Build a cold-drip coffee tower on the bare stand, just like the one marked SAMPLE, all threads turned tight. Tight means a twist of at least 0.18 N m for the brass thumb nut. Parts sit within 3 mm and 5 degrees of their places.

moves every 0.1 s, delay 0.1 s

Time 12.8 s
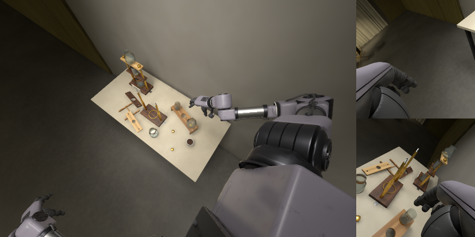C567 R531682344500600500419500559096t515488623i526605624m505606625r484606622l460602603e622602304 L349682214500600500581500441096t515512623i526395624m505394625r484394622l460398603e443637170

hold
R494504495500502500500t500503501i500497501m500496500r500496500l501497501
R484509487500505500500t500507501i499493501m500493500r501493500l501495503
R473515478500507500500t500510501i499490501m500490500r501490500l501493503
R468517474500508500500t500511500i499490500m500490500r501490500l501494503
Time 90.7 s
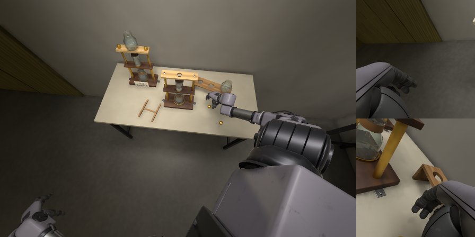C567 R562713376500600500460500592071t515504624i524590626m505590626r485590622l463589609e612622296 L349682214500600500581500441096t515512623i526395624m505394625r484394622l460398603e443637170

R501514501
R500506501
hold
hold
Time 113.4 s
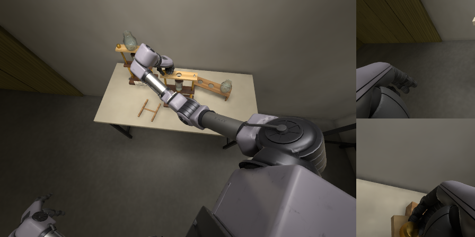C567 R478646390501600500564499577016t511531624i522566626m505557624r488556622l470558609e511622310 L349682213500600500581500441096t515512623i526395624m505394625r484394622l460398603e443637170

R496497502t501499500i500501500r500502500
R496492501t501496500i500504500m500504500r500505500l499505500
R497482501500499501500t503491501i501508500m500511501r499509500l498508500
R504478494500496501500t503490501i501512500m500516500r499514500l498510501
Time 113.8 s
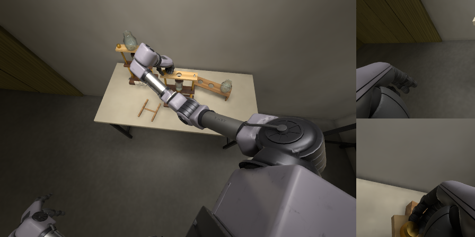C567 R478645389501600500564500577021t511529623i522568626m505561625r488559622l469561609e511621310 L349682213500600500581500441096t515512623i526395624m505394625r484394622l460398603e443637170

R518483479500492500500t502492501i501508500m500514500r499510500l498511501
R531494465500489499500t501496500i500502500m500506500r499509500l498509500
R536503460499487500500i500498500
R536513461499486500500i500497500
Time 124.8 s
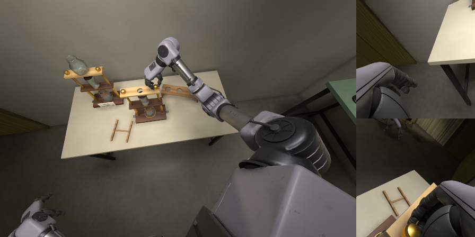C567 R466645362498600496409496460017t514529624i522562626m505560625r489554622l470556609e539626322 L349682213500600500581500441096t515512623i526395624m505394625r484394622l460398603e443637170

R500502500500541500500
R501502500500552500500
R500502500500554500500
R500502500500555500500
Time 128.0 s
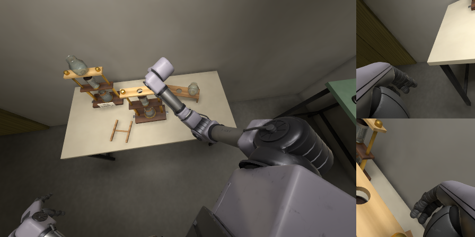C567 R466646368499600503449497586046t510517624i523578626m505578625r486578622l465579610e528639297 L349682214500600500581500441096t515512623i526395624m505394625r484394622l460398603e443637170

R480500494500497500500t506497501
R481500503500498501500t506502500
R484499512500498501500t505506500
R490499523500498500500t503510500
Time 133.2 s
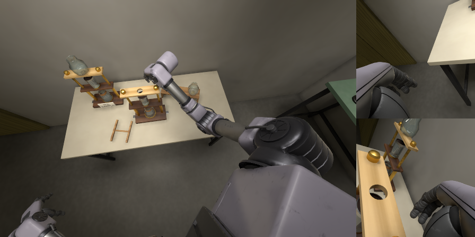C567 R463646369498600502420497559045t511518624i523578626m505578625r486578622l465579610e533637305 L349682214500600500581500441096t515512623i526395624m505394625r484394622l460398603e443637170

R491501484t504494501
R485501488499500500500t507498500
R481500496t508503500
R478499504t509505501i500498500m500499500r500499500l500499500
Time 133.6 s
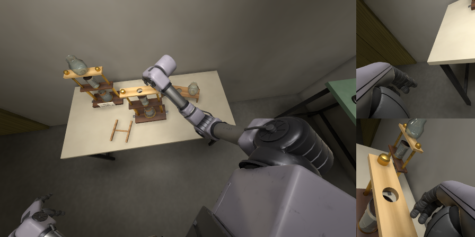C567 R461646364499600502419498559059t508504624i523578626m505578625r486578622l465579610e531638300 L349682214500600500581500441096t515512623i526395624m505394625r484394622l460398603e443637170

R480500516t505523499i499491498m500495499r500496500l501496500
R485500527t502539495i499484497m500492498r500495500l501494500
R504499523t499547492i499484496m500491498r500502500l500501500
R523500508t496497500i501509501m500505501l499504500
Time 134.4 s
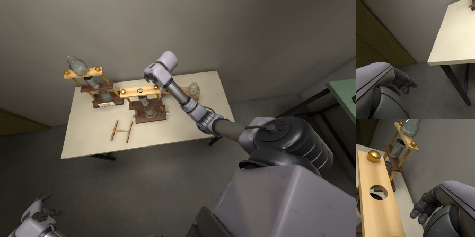C567 R463646369498600502419497559038t512524623i523578626m505578625r486579622l465579610e533637305 L349682214500600500581500441096t515512623i526395624m505394625r484394622l460398603e443637170

R505502480498500499500t506487502
R509501481497500498500t508487502
R508499489t507494501
Rt501502500
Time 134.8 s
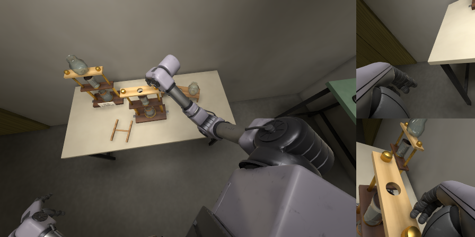C567 R466646363500600500419500559052t516511625i523578626m505578625r486579622l465579610e535639301 L349682213500600500581500441096t515512623i526395624m505394625r484394622l460398603e443637170

Rt499505499
hold
hold
R500500500t499501500
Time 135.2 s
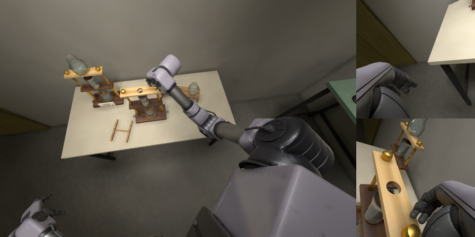C567 R467646363500600500419500559048t516515624i523578626m505578625r486579622l465579610e536640301 L349682213500600500581500441096t515512623i526395624m505394625r484394622l460398603e443637170

Rt499503500i500496499m500497500r500496500l501497500
R500501500t500505500i499494499m500495500r500495500l501496500
Ri500495500r500495500l501496500
Rt500504500i500497500m500495500r500495500l501496500
Rt500503500i500497500m500495500r500494500l501496500
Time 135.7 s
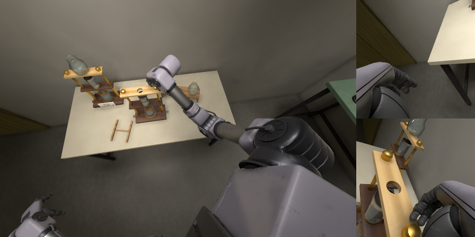C567 R467646363500600500419500559039t515519624i523572625m505574625r487574622l466575610e536640301 L349682213500600500581500441096t515512623i526395624m505394625r484394622l460398603e443637170

Rt500503500i500496500r500494500l501496500
Rt500504500i500496500m500495500r501494500l501496500
Ri500496500m500496500r501494500l501495500
Rt500504500i500496500m500495500r501494500l501495500
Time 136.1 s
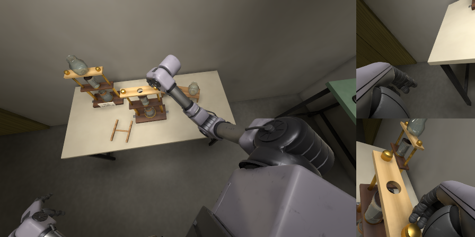C567 R467646363500600500419500559030t515523624i522568625m505568625r488566622l467570610e536640301 L349682213500600500581500441096t515512623i526395624m505394625r484394622l460398603e443637170

Rt500504500i500496500m500495500r501494500l501495500
Rt500504500i500496500m500495500r501494500l501495500
Rt500504500i500501500m500495500r501494500l501494500
R500500500500502500500t500499500m500495500r501494500l501494500
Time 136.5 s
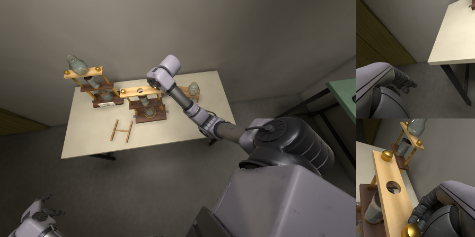C567 R466646363500600500419500559022t515527624i522565625m505562625r488558622l469563610e536640301 L349682214500600500581500441096t515512623i526395624m505394625r484394622l460398603e443637170

R500500500500504500500t501512497i499493498m500498499r500501500l501497500
R500500499500509500500t502524492i499487496m500495497
R500500499500515500500t501517495i499491498m500497498
R500500500500521500500t502519494i499490497m500496497
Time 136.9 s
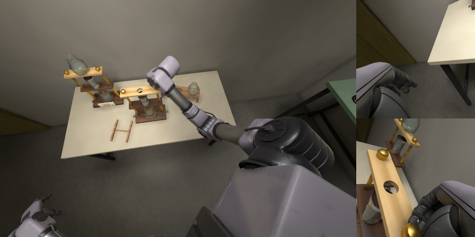C567 R467646362500600500425500566018t514529624i522564625m505561625r488558622l469559610e535640300 L349682213500600500581500441096t515512623i526395624m505394625r484394622l460398603e443637170

R499500500500525499500t504521493i499488496m500494497
R499500500500527499500t505525491i499487496m500493497
R499499500500528499500t507527489i499485495m500492497
R500499500501528500500t509531487i499484494m500491496
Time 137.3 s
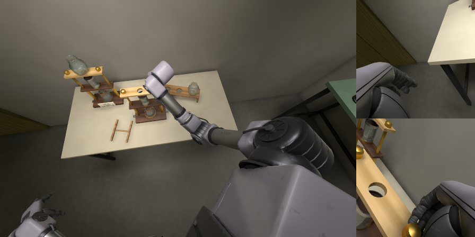C567 R467646362500600499452500588017t511530623i522563625m505561625r488558622l469559610e527641293 L349682213500600500581500441096t515512623i526395624m505394625r484394622l460398603e443637170

R500499501501528500500t510532486i499483494m500490496
R500499501500522500500
R499499501500512499500t512531487
R500499501
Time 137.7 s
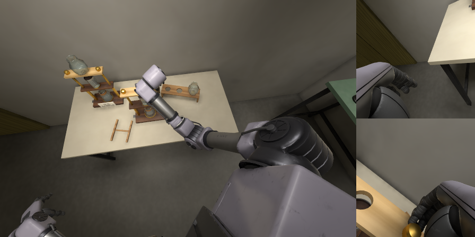C567 R467646362499600500483500599016t509531623i522562625m505562625r488558622l469559610e520639288 L349682213500600500581500441096t515512623i526395624m505394625r484394622l460398603e443637170

Rt514532486m500489495
hold
hold
R500499499500510500500
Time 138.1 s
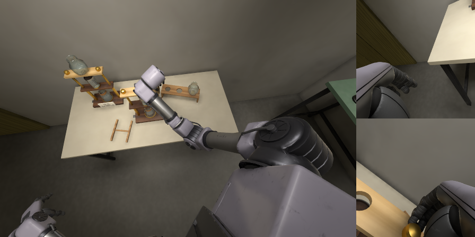C567 R467646362500600500484500599016t510531623i522562625m505562625r488558622l469559610e519639287 L349682213500600500581500441096t515512623i526395624m505394625r484394622l460398603e443637170

R500499498500519500500t514532486
R499499498500524500500
R499499498499524500500
R498499499499525500500t515531486i498481493
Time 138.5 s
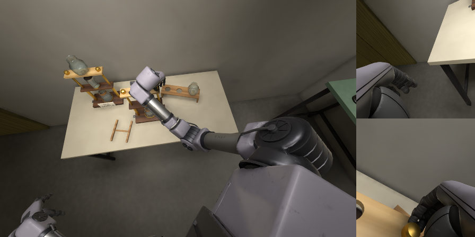C567 R467646362500600501508499600016t511532623i522564625m505561625r488558622l469559610e515637286 L349682213500600500581500441096t515512623i526395624m505394625r484394622l460398603e443637170

R497499499499523500500
R496499499500516500500t516530486i498479492m500493497
Rm500496499
hold
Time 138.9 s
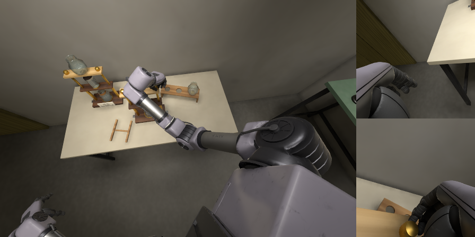C567 R467646362500600501533499594012t511534623i522564625m505557623r488558622l469559610e510634286 L349682213500600500581500441096t515512623i526395624m505394625r484394622l460398603e443637170

hold
Rt509515495i499489497m500498499
R494498501t500499500i500499500m500500499
Ri500501500m500501500r500501500l500501500
R495498500
R496497500t502500500i500500499m500500499r500502500l500502500
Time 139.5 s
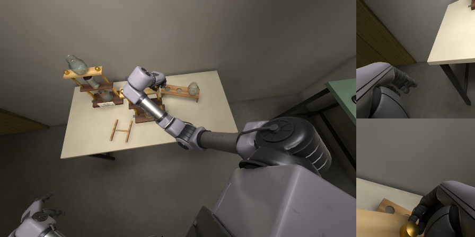C567 R467646362500600501534499594016t509531623i522566626m505559624r488559622l469559610e510634286 L349682213500600500581500441096t515512623i526395624m505394625r484394622l460398603e443637170

R496496500i500501500m500500499r500502500
R498488501t502496500i500504500m500504499r500505500l499505500
R502479502500497500500t503491501i501508500m500510500r499509500l498507500
R518479507500492500500t503488501i501511499m500514500r499509499l497513500
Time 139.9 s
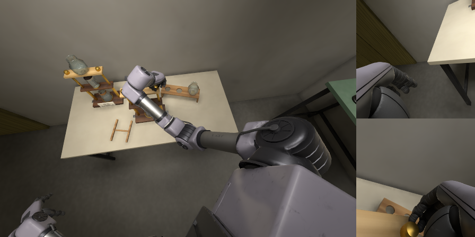C567 R467644362500600500534500594021t511530623i522569626m505563624r488562622l469562610e509633287 L349682213500600500581500441096t515512623i526395624m505394625r484394622l460398603e443637170

R537488512499487500500t503488501i501510500m500514501r499513500l497514500
R550499517499484500500t501489500i501510500m500512501r499514500l497514500
R551506520500482500500t501489500i501509500m500510501r499513500l497512500
R546514521500482500500t500490500i501509500m500510500r499512500
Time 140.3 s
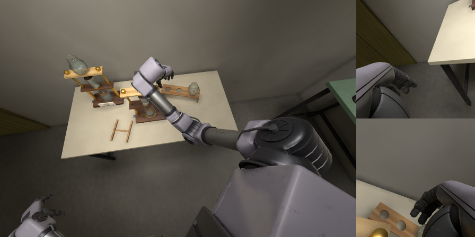C567 R479639366500600500519500598050t515516624i524582625m505579625r487577622l465579610e520637293 L349682213500600500581500441096t515512623i526395624m505394625r484394622l460398603e443637170

R541520522500481500500i500505500m500506500
R536524523500482500500i500501500l500501500
R535527524500481500500l500502500
R533528525500481500500i500499500
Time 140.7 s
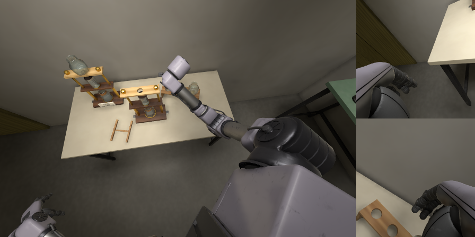C567 R496646375500600500492500600068t515506624i524589625m505588625r486588622l464586610e551640304 L349682213500600500581500441096t515512623i526395624m505394625r484394622l460398603e443637170

R532529525500482501500
R533530526500482501500
R533531526500482501500
R534532527500482501500
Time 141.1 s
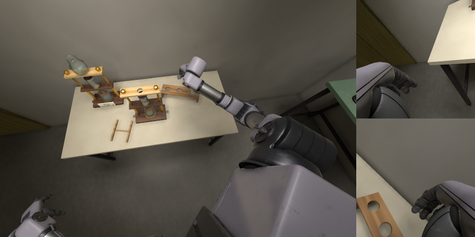C567 R510658385501600500466501594068t514505624i524588625m505588625r486588622l464587610e581630314 L349682213500600500581500441096t515512623i526395624m505394625r484394622l460398603e443637170

R533531526500483501500
R531529524501486501500
R527528521501488501500
R517526514500492501500
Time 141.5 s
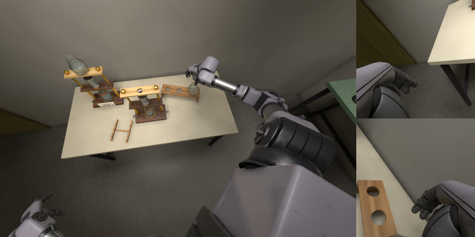C567 R523671396501600500444501583068t514505624i524588625m505588625r486588622l464587610e596617319 L349682214500600500581500441096t515512623i526395624m505394625r484394622l460398603e443637170

R508523507500496500500
R502515502
R501507500501500500500
hold
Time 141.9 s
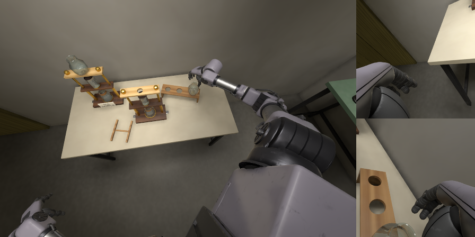C567 R528680399500600499438501578068t514505624i524588625m505588625r486588622l464587610e594619318 L349682213500600500581500441096t515512623i526395624m505394625r484394622l460398603e443637170

hold
R501511501
R501522501
R500525500
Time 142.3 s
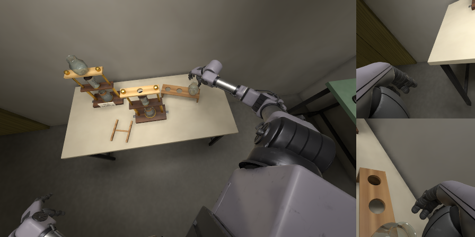C567 R528681400500600500438500578068t514505624i524588625m505588625r486588622l464587610e594620317 L349682214500600500581500441096t515512623i526395624m505394625r484394622l460398603e443637170

R500519500
R500511500
hold
R500501500
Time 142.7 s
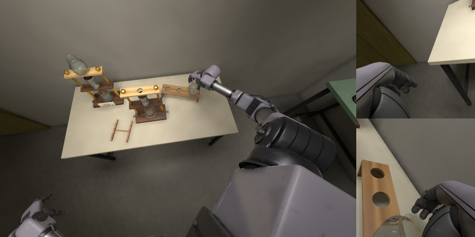C567 R528689400500600500438500578068t514505624i524588625m505588625r486588622l464587610e589625315 L349682213500600500581500441096t515512623i526395624m505394625r484394622l460398603e443637170

hold
Rt501503500i500498500m500498500r500499500l500500499
Rt501506500i499495500m500495500r500495500l501497500
Rt500509500i499492500m500492500r501492500l501494499
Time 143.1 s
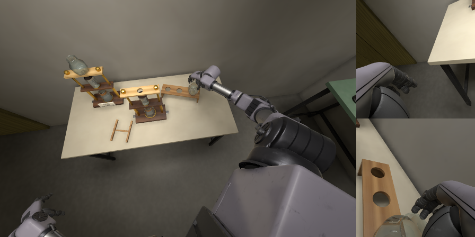C567 R528690400500600500438500578067t515506624i524588625m505588625r486588622l464586610e589625315 L349682213500600500581500441096t515512623i526395624m505394625r484394622l460398603e443637170

R500501500t500510500i499490500m500490500r501490500l501494499
Rt500504500i500495500m500495500r500495500l501495498
R500500500t500498500i500495500m500495500r500495500l500500499
Rt500506500m500499500r500495500l500498500
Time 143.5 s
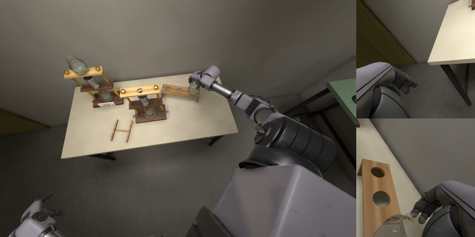C567 R528690400500600500438500578050t515514624i523579625m505578625r486579622l466577610e589625315 L349682213500600500581500441096t515512623i526395624m505394625r484394622l460398603e443637170

Rt501522497i499490499m500496499l501497500
Rt503536491i499485497m500493498
Rt503536490i499482496m500491498
R500498500i498479495m500488497r500499500l500499500
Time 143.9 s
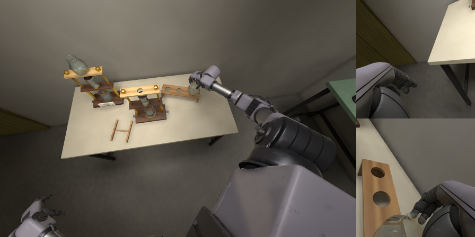C567 R528690400500600500438500578046t514517624i523578626m505578625r487574622l466575609e589625315 L349682213500600500581500441096t515512623i526395624m505394625r484394622l460398603e443637170

R500488500t504529492i498479496r500497500l501497500
R498474500500499500500t505526494i499482497m500488498
R490462499t505522495i499485498m500490498
R479455497500498500500t504519496i499486498m500491498
